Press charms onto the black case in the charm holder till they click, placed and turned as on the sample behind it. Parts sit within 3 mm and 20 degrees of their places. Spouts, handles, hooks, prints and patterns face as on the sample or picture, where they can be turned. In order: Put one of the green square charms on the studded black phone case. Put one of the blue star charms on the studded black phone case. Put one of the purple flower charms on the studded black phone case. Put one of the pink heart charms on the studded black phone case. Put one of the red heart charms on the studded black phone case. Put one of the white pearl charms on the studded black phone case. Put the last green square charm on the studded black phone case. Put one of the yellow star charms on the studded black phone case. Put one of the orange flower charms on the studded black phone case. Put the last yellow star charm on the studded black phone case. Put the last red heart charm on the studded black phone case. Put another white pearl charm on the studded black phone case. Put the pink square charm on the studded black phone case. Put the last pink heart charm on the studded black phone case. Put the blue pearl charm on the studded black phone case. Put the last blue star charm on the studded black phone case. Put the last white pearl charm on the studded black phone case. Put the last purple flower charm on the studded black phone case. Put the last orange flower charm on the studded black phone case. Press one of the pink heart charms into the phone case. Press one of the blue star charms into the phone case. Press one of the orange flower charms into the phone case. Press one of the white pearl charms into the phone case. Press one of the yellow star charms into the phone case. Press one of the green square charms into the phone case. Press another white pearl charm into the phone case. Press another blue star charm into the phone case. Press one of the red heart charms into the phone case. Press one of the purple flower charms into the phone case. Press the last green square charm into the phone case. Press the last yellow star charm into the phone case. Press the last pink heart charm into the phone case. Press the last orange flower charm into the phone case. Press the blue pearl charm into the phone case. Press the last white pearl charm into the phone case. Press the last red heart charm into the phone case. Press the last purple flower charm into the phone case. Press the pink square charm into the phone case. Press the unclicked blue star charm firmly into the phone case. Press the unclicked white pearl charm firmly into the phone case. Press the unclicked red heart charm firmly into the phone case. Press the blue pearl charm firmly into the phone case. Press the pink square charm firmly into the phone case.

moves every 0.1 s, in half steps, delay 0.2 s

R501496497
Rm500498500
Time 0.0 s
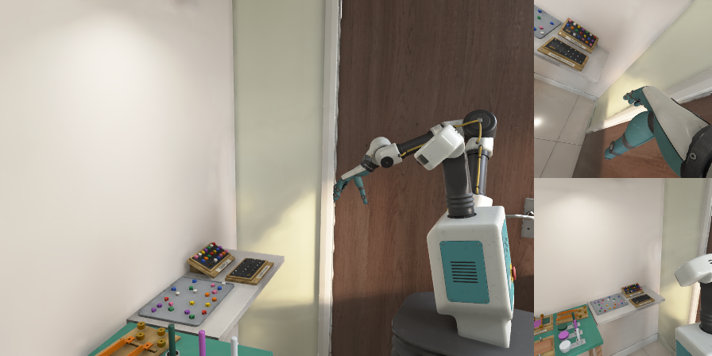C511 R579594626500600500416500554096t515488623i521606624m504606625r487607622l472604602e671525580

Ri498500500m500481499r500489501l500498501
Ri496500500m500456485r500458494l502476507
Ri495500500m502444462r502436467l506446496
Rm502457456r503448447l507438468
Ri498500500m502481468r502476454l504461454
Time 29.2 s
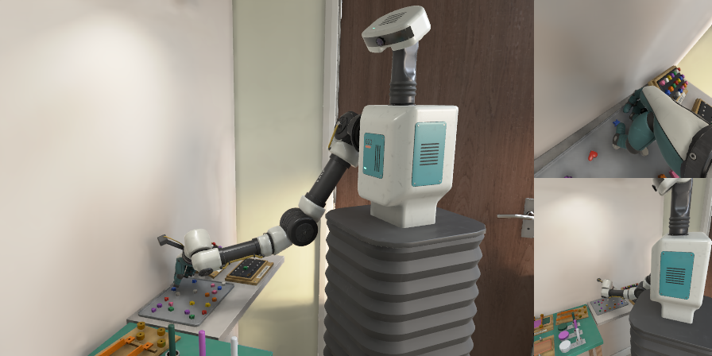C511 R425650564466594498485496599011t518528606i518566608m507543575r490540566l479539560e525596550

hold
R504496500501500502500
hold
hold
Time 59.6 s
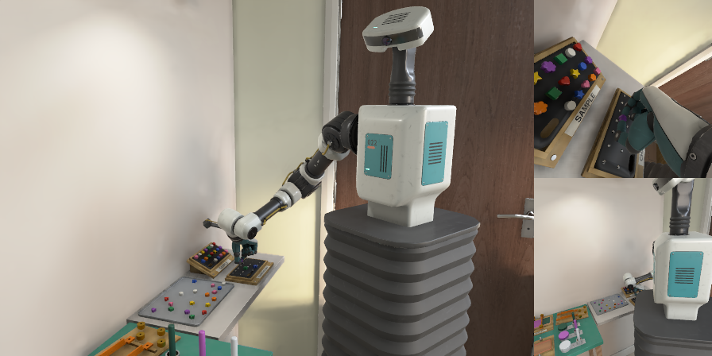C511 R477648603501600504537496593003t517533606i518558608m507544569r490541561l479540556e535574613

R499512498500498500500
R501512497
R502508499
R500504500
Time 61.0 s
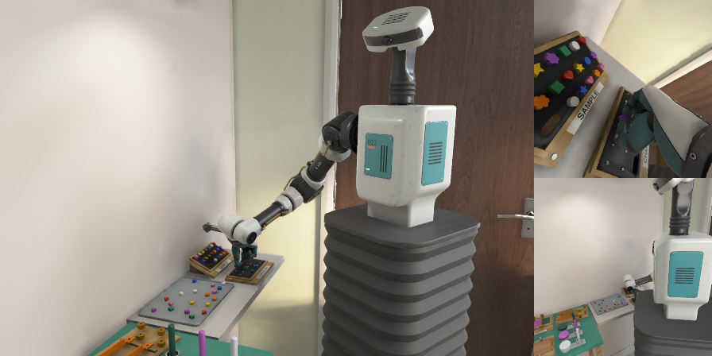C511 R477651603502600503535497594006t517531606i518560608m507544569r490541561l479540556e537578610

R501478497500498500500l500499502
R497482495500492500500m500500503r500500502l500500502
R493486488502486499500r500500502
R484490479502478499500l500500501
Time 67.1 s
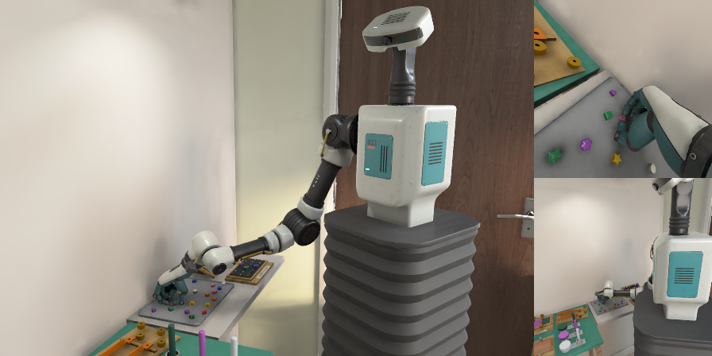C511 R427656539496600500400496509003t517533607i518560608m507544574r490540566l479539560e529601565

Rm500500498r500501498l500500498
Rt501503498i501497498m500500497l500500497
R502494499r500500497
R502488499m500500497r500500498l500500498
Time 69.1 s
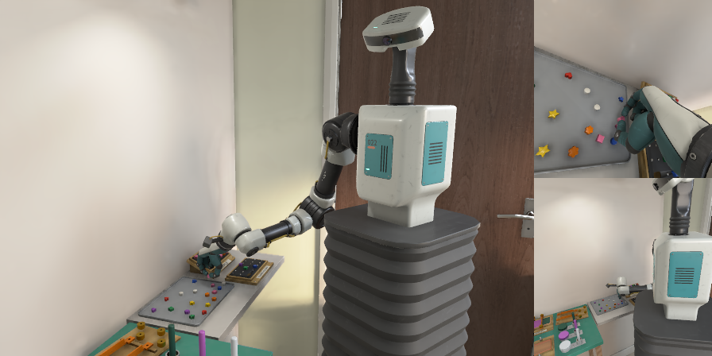C511 R456645571496600502428496569002t518533607i519557608m507544569r490541562l479539556e545594595

R553500553501538497500
R545502547501538497500
R534504534500536500500
R524506524500532500500
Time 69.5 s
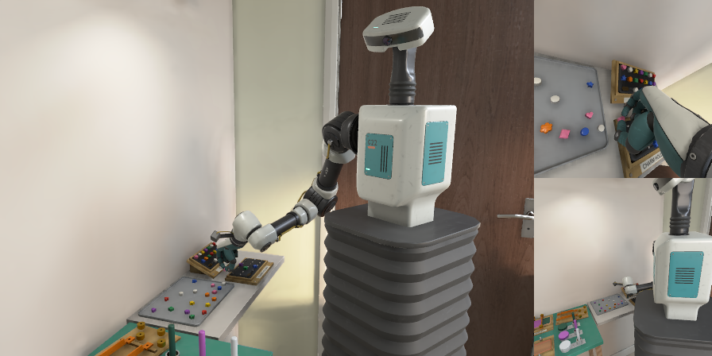C511 R466645582498600503446496584002t518533607i519557608m507544569r490541562l479539556e548588602

R514506513502524499500
R508504507502516499500
R503502501500508500500
hold
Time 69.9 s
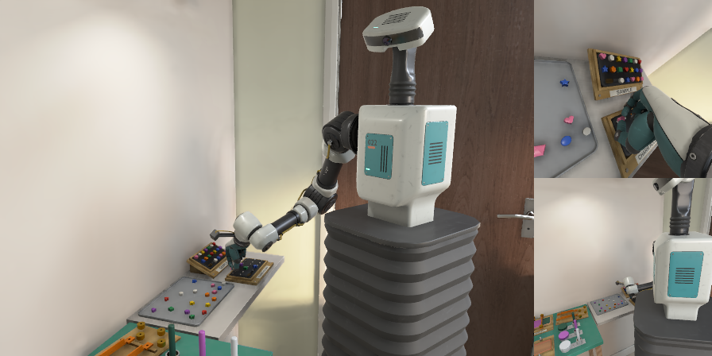C511 R471647587498600504464496593002t518533607i519557608m507544569r490541562l479539556e548587604

hold
R501496497
hold
hold
hold
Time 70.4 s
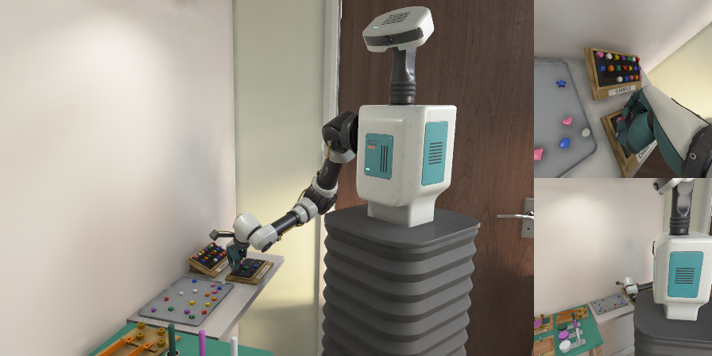C511 R471647587498600504466496594002t518533607i519557608m507544569r490541562l479539556e548587604

hold
hold
hold
hold
R498498496
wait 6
R499502498
R498506501500498500500t500502499i500498500
R498510501
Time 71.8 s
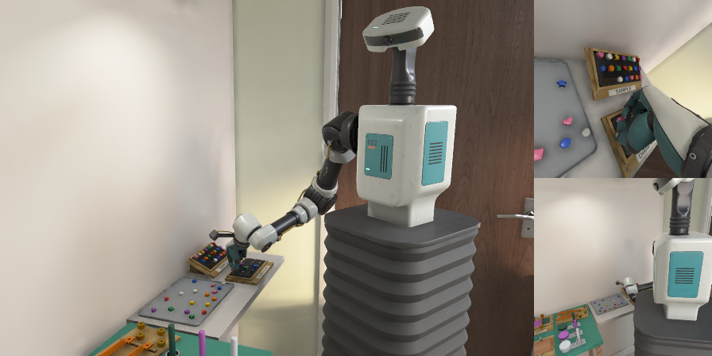C511 R471647587498600504466496594002t518533607i519557608m507544569r490541562l479539556e548587604

R499510503502498499500
R499508498
R499506498
R501504497
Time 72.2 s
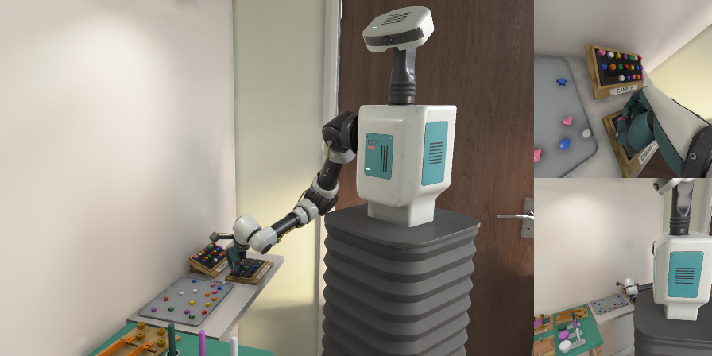C511 R471650588498600504465496594002t518534606i519558609m507544569r490541562l479539556e549588603

hold
hold
Rt500501500i500499500
Rt500500501i500499500
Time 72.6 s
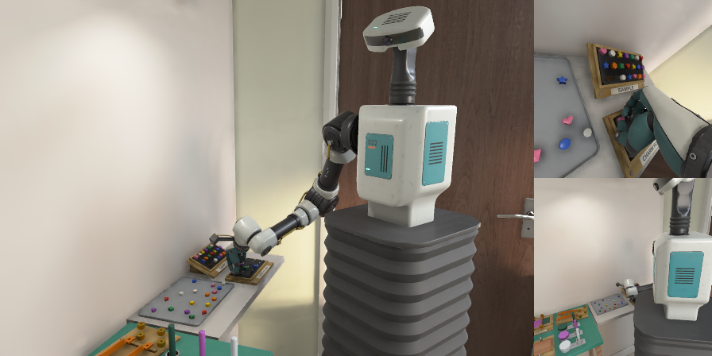C511 R471650588498600504465495593002t518534606i519557608m507544569r490541562l479539556e549589602

Rt500498500i500502500
Rt500495501i500504500
Rt500496501
R499498498t500498500i499504500m500500501
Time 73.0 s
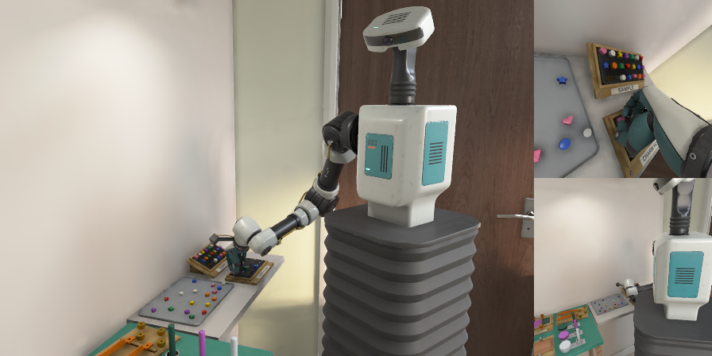C511 R471651588498600504465495593002t518533607i519557608m507544569r490541562l479539556e549589602

Rt500502499m500500503r500500502l500500502
Rm500500504
Rr500499503
Rr500500502l500500502
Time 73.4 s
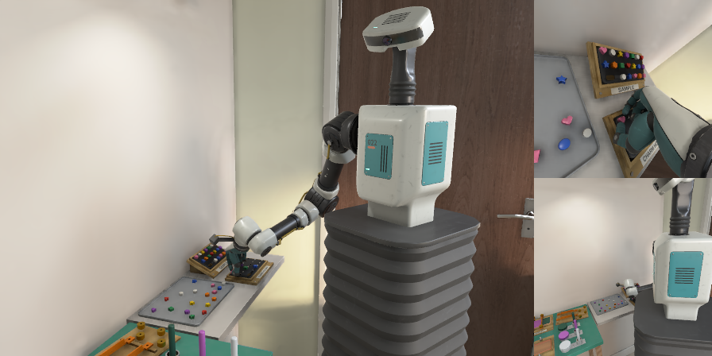C511 R471651588499600504465496593008t518530607i518562608m507544570r490541562l479539556e549589602

Ri500500499m500500501
Rr500500501
hold
Rt500497500i500503500
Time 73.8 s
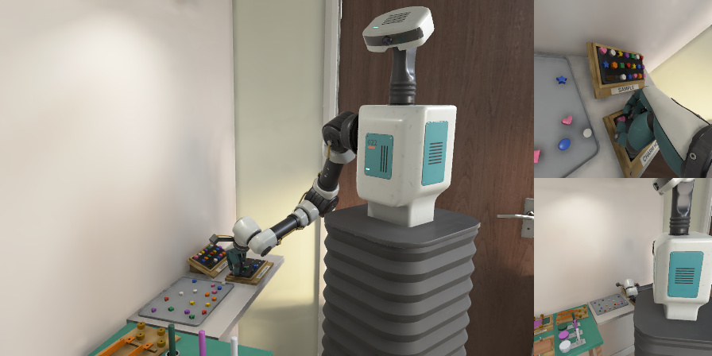C511 R471651588499600504465496593007t518531606i518563608m507544573r490541565l478539559e549589602

R501494497
R501488497
R501484497
R498482496
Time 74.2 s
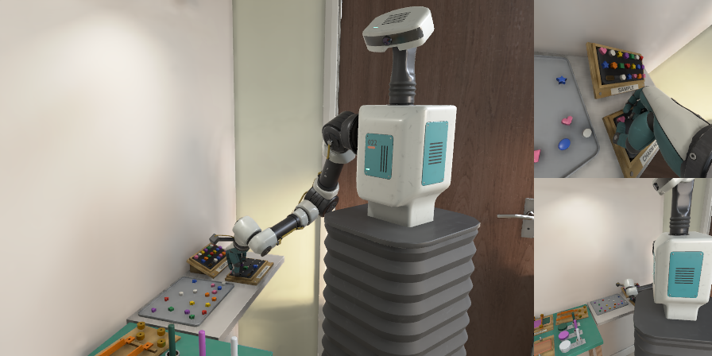C511 R471650588498600504465495593011t518529606i518566608m507544574r490540566l478539559e549588603

R494480492
R485480485
R474484475
R461488464
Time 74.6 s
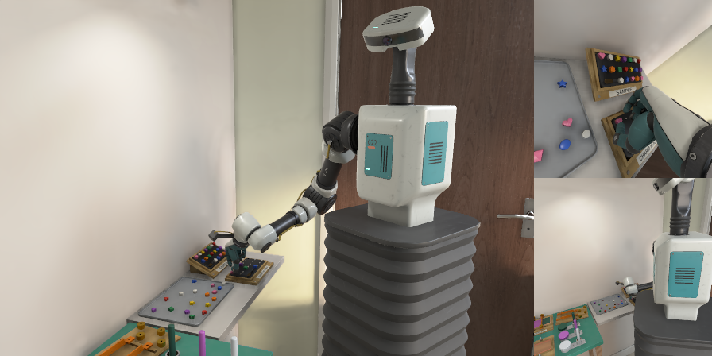C511 R470647587498600504465496593011t518529606i518566608m507544574r490540566l478539559e548587604

R446492454
R437496445
R430498440
R428498436500500500500
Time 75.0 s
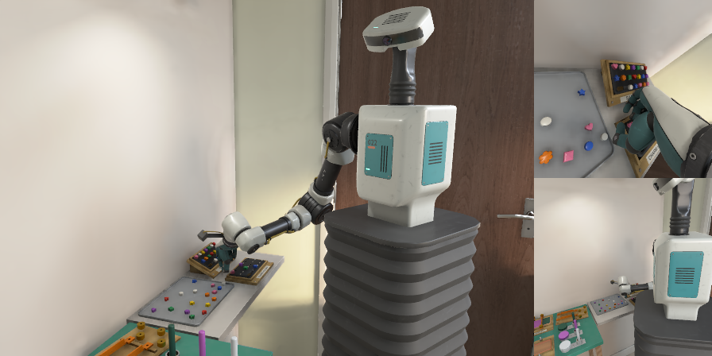C511 R461645580499600504465496593011t518529606i518566608m507544574r490540566l478539559e543593595

R428498436
R428498436
R426500437
R427504439
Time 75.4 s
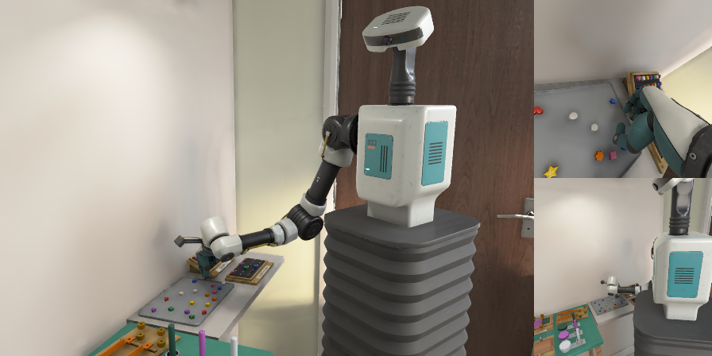C511 R446646567499600504465496594011t518529606i518566608m507544574r490540566l478539559e532600575

R433510441
R440514446
R449516455
R458516463
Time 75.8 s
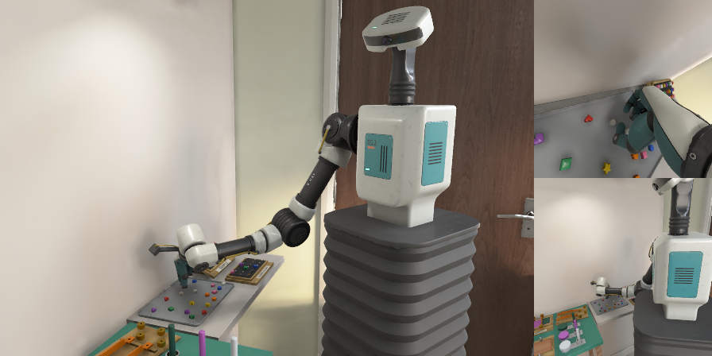C511 R431648555499600504465496593011t518529606i518566608m507544574r490540566l478539559e519598555

R470514473
R481512481
R490508489
R497502495
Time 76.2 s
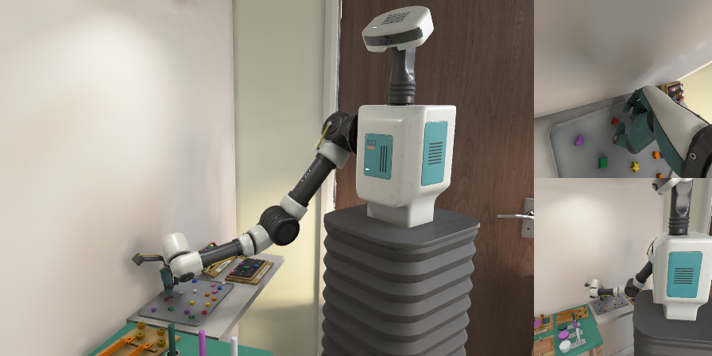C511 R423652548499600504465496593011t518529606i518566608m507544574r490540566l478539559e510593543

R501498497
hold
hold
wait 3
R505496502
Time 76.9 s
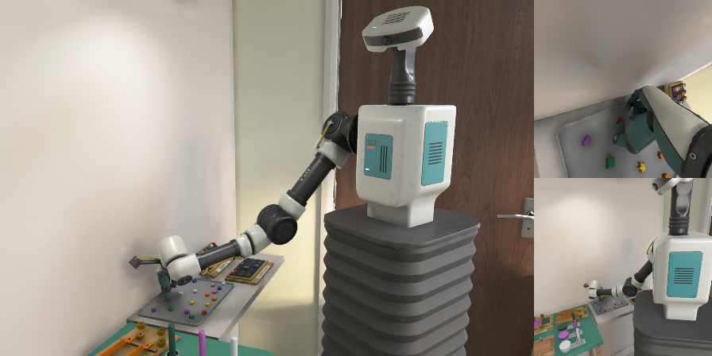C511 R421653547499600504465496593011t518529606i518566608m507544574r490540566l478539559e509591541

hold
hold
R503494501
hold
hold
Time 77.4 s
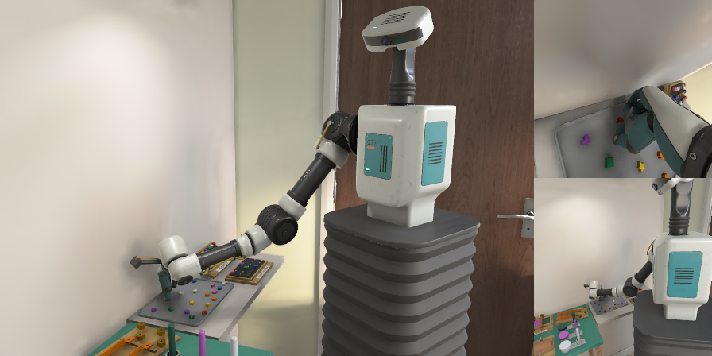C511 R422653547499600504465496593011t518529606i518566608m507544574r490540566l478539559e509592541

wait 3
R504502498500502500500
R505508497
R504508495
R504506498
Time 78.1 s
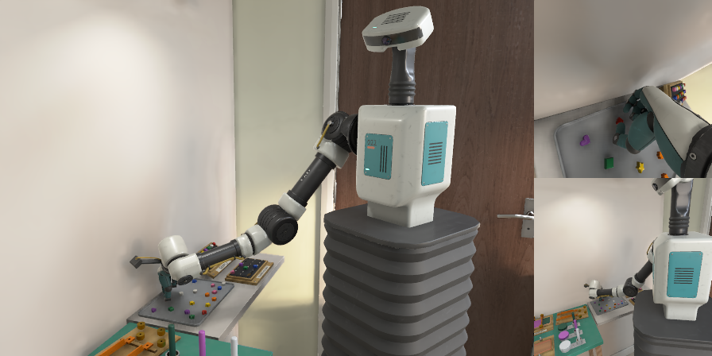C511 R422653547499600504465496594011t518529606i518566608m507544574r490540566l478539559e509592541

R504504498
hold
hold
hold
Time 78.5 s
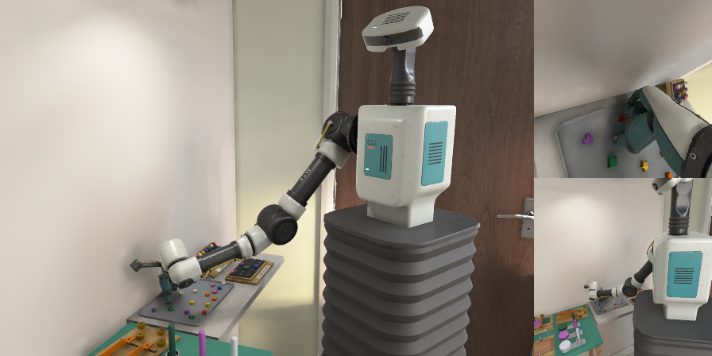C511 R422655547499600504466496594011t518529606i518566608m507544574r490540566l478539559e509591540

R503500501t499505500i500495500
hold
Rt500504500
R502496499t500502500i500495500
Ri500495500
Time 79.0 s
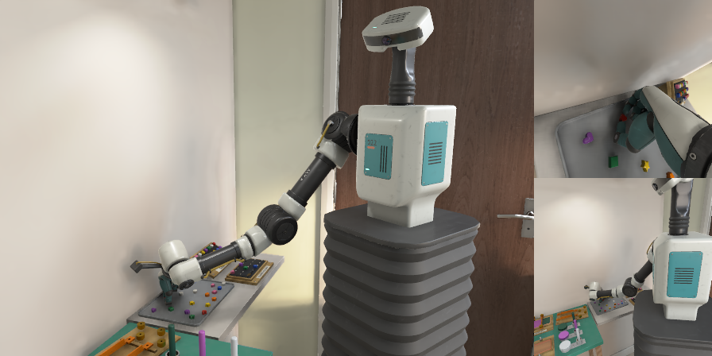C511 R422656547499600504466496594006t517532606i518563608m507544574r490540566l478539559e509591540

Rt500497500i501495500
Rt500499499i500499499
Rm500500498r500500498l501500498
Rt500503499i500499499m500500497r500500497
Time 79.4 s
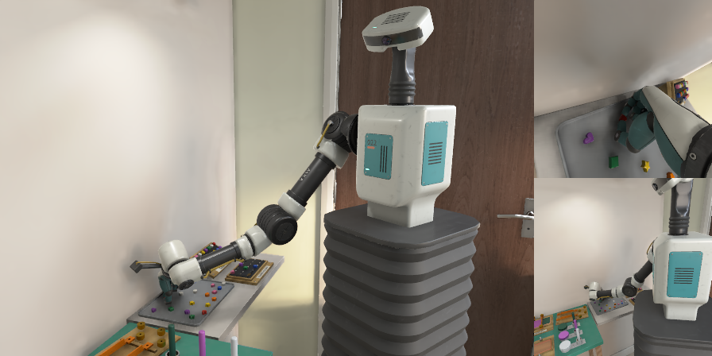C511 R422656547499600504466496594003t517533607i518558608m507544574r490540566l478539559e509591540

R503494501l500500497
R504488500m500500498r499501498
R503482501m500500498
R502476499
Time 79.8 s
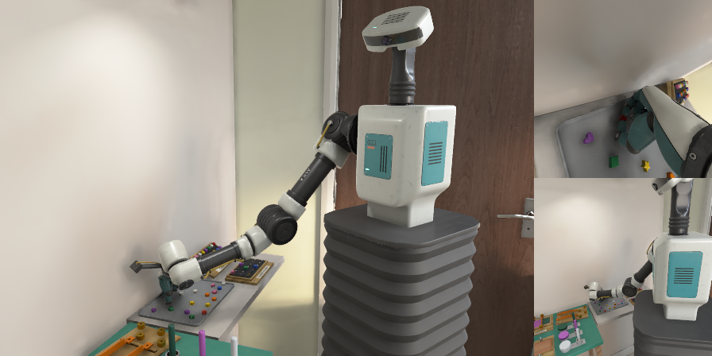C511 R422656546499600504465496594003t517533606i518558608m507544571r491540563l479539557e509591540

R504470500499496503500r500500499
R507468501498490501500
R512468505500480500500
R517470507500472500500
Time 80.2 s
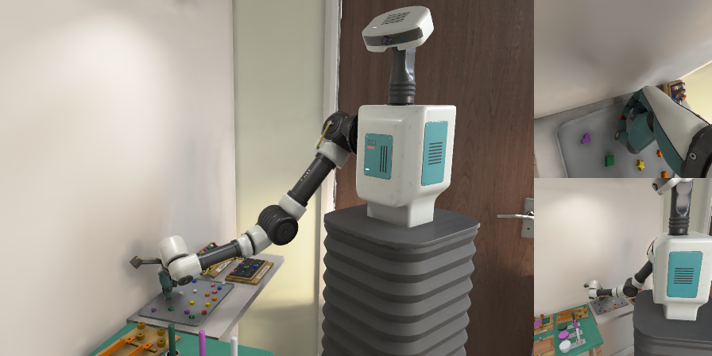C511 R422652546499600504465496593002t517534606i518558608m507544569r490541562l478539556e510592542

R526476511500466500500
R530480514500462500500
R533486515500460500500
R535492515500460500500
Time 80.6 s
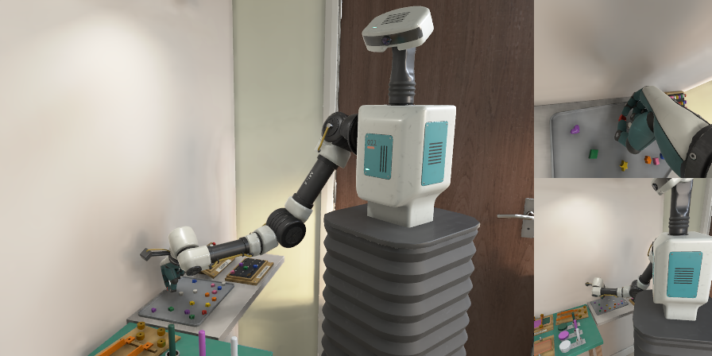C511 R425647548498600503448496586002t517534606i518558608m507544569r490541562l478539556e517597550

R535496515500462500500
R536498517500460500500
R536498517500460500500
R534496518500460500500
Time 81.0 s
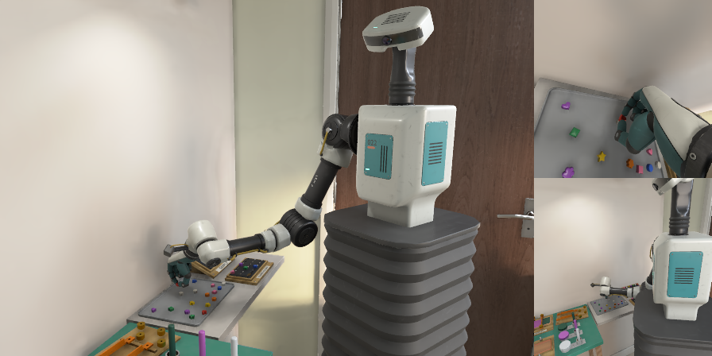C511 R432645551497600503427496568002t517534606i518558608m507544569r490541562l478539556e527601563

R534496518500462500500
R534498518500460500500
R533498516498460501500
R532498517498462501500
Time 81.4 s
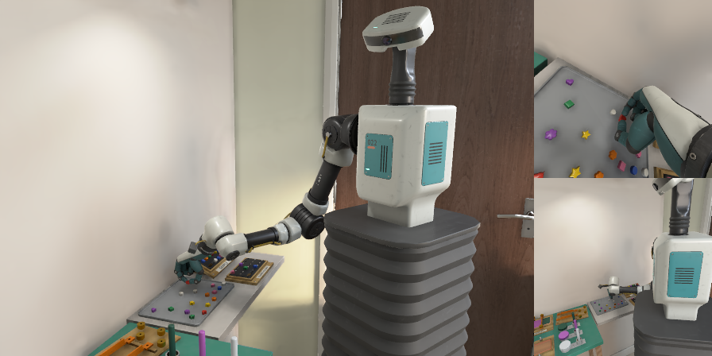C511 R439645555497600502410496544002t517534606i518558608m507544569r490541562l478539556e536599579

R533498519500462500500
R533498519500460500500
R532496517500460500500
R530496518500462500500
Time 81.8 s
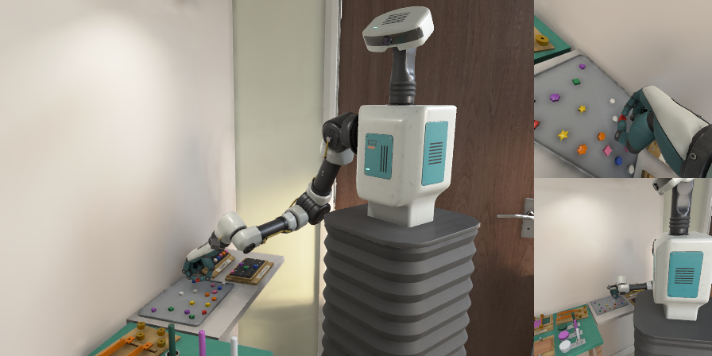C511 R446645559496600501402496517002t517534606i518558608m507544569r490541562l478539556e541592596

R531498520500462500500
R531498520500460500500
R531498520500460500500
R530496518500460500500
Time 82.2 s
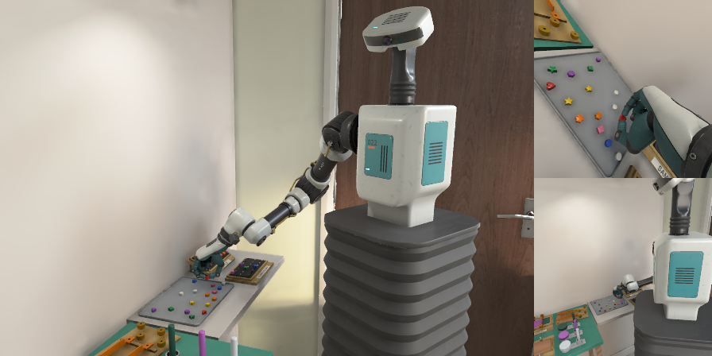C511 R452645564496600500401496489002t517534606i518558608m507544569r490541562l478539556e541576613

R524498515499468498500
R516498510499478498500t501501500i500498499
R510498506499486498500
R506496503500490500500
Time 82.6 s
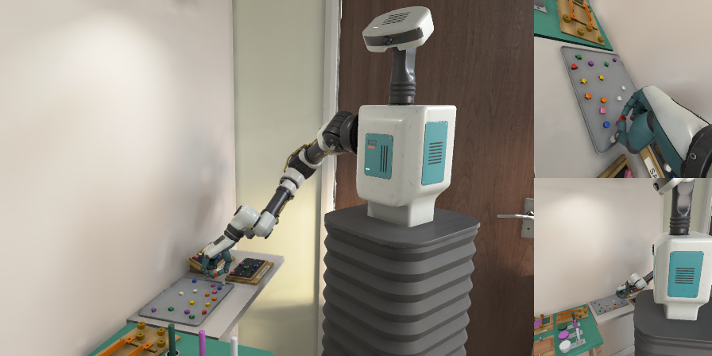C511 R458645568496600499407496463002t517534606i518558608m507544569r490541562l478539556e534557623

R506496503500490500500
R505496502498490501500
R504496500498490501500e466466495
R508500503500490500500e460464492
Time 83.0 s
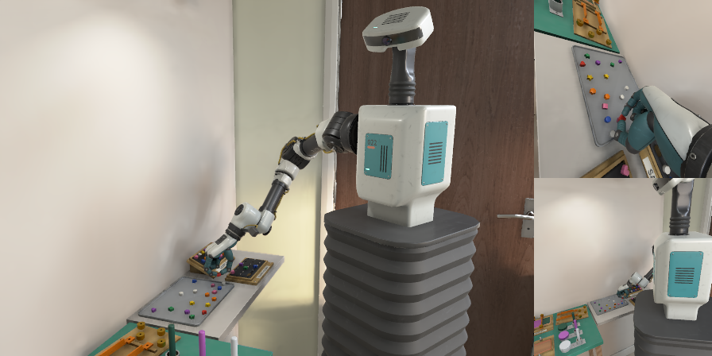C511 R460645569496600498411496455002t518534606i518558608m507544569r490541562l478539556e529548624

R509504504503494496500e471476493
Re492496497
hold
hold
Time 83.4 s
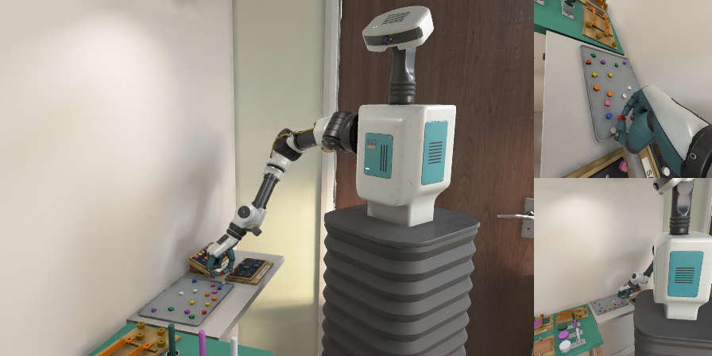C511 R461646570496600498414496449002t518533606i518558608m507544569r490541562l478539556e521541623

hold
hold
hold
R492494493500492500500
R482492491500484500500
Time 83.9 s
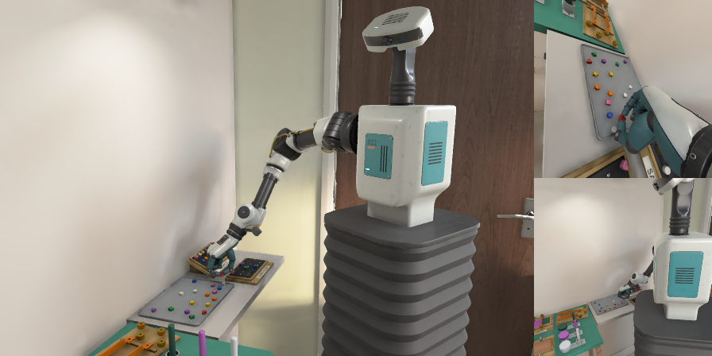C511 R461646570497600498414496449002t518534606i518558608m507544569r490541562l478539556e521541623

R470494486500476500500
R461496486500470500500
R459498487502466499500
R465496485500462500500
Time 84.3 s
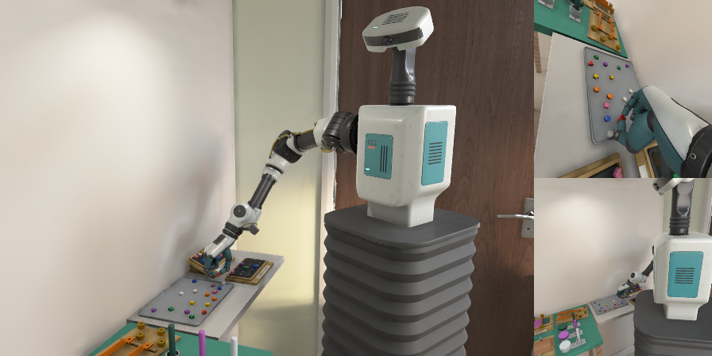C511 R458645568497600497420496440002t518533606i518558608m507544569r490541562l478539556e522545622

R477496490498460501500
R488498499498460501500
R501498506500462500500
R509496513500462500500
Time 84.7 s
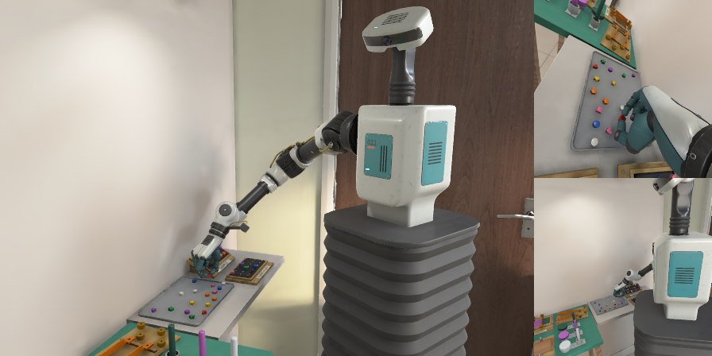C511 R451645567498600497438496422002t518533606i518558608m507544569r490541562l478539556e525558619

R519496519500462500500
R525496525500462500500
R531496529500462500500
R534496534500462500500
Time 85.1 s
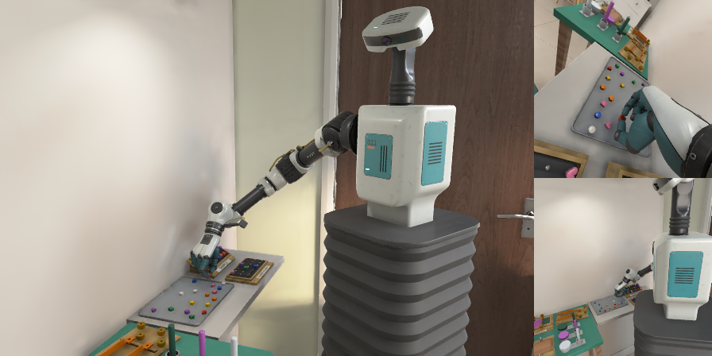C511 R452645569498600496462496408002t518533606i518558608m507544569r490541562l478539556e524561617

R538496539500462500500
R544496545500460500500
R548496549500460500500
R553496553500462500500
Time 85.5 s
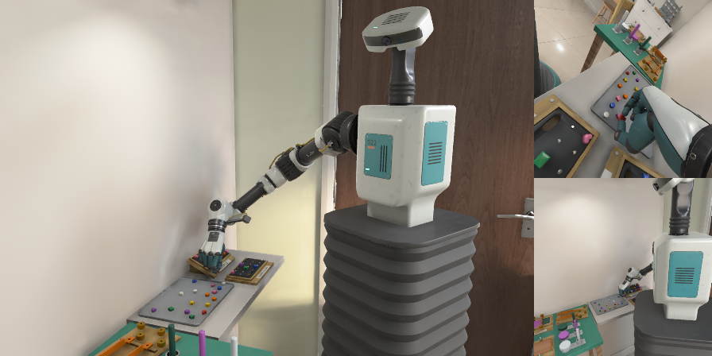C511 R459645577499600496488495401002t518533606i518558608m507544569r490541562l478539556e524559618

R558496555502462499500
R561496556502462499500
R557496552500462500500
R551496545500462500500
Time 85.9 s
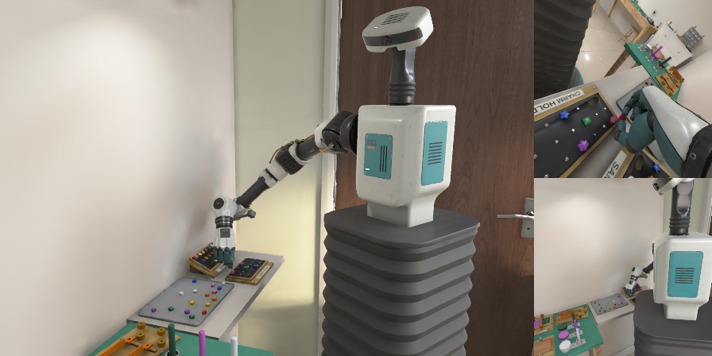C511 R469645588500600495516495401002t518533606i518558608m507544569r490541562l478539556e524552621

R541498535500466500500
R533500523502470499500
R522502511502480499500
R512502505502488499500t499502499
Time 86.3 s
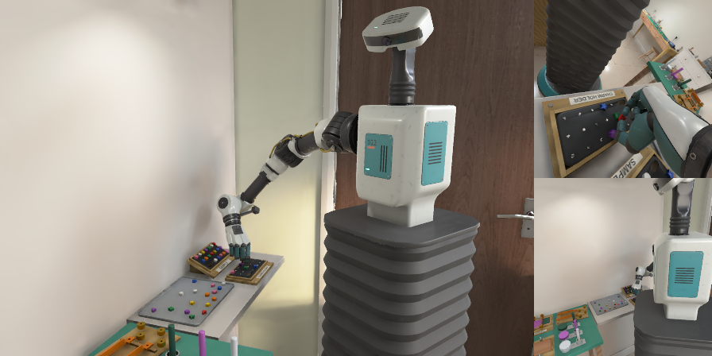C511 R480646598501600495541495409002t518533606i518558608m507544569r490541562l478539556e523547622

R507502501
hold
hold
R501496497
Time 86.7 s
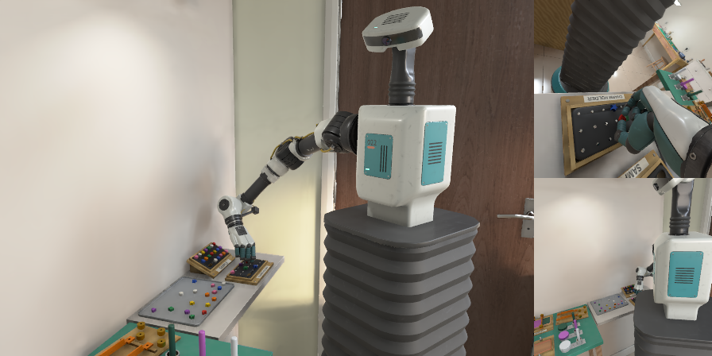C511 R483648600502600496550496414002t517534606i518558608m507544569r490541562l478539556e524550622

hold
hold
hold
hold
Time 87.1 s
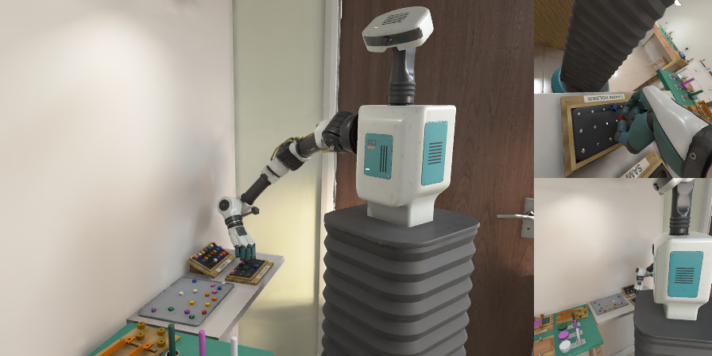C511 R482648600502600496550496414002t517534606i518558608m507544569r490541562l478539556e524550622

R501494497
R500494496
hold
hold
hold
R501494497
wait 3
R502498499
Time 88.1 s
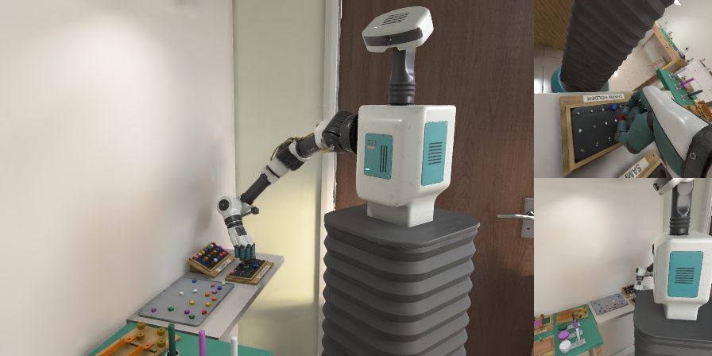C511 R482647600502600496550496414002t517534606i518558608m507544569r490541562l478539556e524550622

R502504499
R502508499
R501508497
R501506497500502500500
R501504497
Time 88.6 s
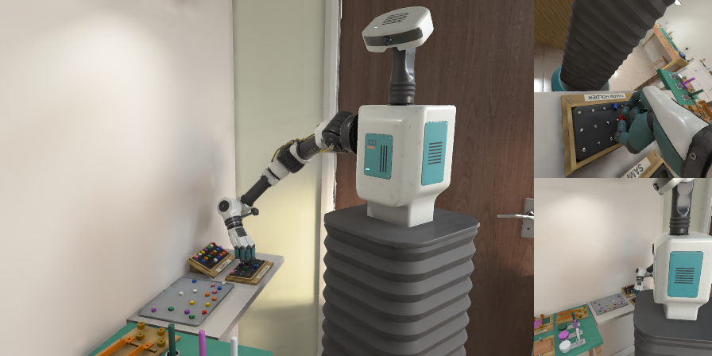C511 R482649600502600496550496414002t517534606i518558608m507544569r490541562l478539556e526554621

R501502497
R501500497
Rt501502499
hold
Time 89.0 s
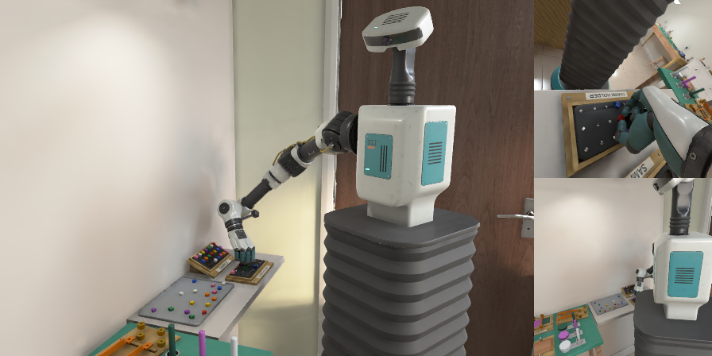C511 R482651600502600496549495413001t517534606i518557608m507544569r490541562l478539556e526556620

hold
Rt500501500i500499500
Rt499500500i500499500
Rt500497500i500502500
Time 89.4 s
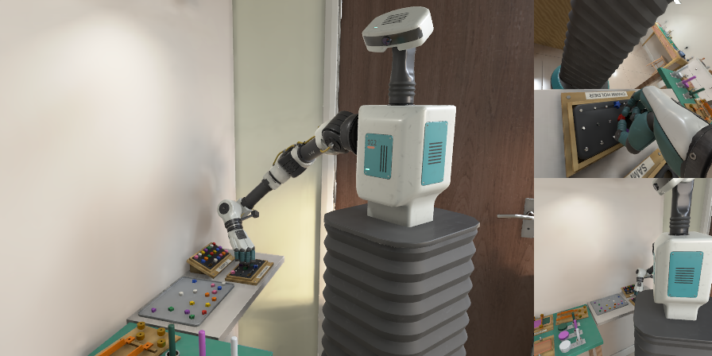C511 R482651600502600496549496413001t518534606i518557607m507544569r490541562l478539556e526556620

Rt500496501i500504500
Rt500496500
Rt500499500i499503500m500500501r500500501l500500501
Ri499502500m500500503r500500502l500500502
